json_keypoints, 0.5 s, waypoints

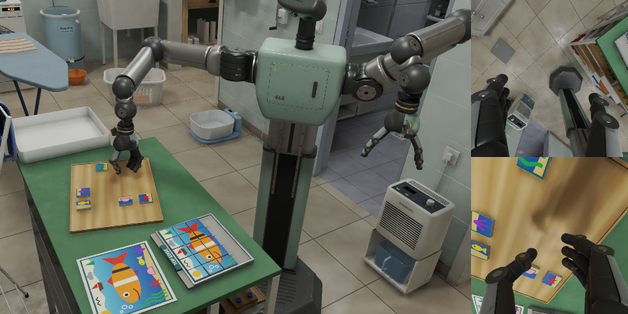R 301 -585 75, 9 -2 -100, -84 53 -9, 39, tips 0 -30 145, 23 28 146, 0 28 147, -23 28 147. L 453 304 382, 0 0 -100, 0 -100 0, 126, tips 0 76 145, 23 -74 147, 0 -74 147, -23 -74 147. Base. Camera 1637 46 1003, -85 -14 -51, -20 98 7
{"right": {"points": [290.5, -582.1, 194.9, 326.0, -600.6, 78.0, 276.0, -568.8, 72.9], "thumb": [0.0, -29.6, 145.0], "index": [23.0, 27.6, 146.4], "middle": [0.0, 27.5, 146.6], "ring": [-23.0, 27.6, 146.6]}, "left": {"points": [453.6, 303.6, 502.0, 453.5, 230.6, 382.0, 453.4, 376.7, 382.0], "thumb": [0.0, 75.7, 144.9], "index": [23.0, -74.1, 146.5], "middle": [0.0, -74.1, 146.5], "ring": [-23.0, -74.1, 146.5]}, "base": [0.0, 0.0, 0.000]}

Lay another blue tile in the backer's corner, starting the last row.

{"right": {"points": [237.3, -679.3, 176.8, 259.5, -716.1, 60.9, 228.6, -666.1, 54.2], "thumb": [0.0, -30.2, 145.0], "index": [23.0, 27.7, 146.3], "middle": [0.0, 27.6, 146.6], "ring": [-23.0, 27.8, 146.5]}, "left": {"points": [453.3, 303.6, 501.8, 453.2, 230.5, 381.8, 453.2, 376.6, 381.7]}}
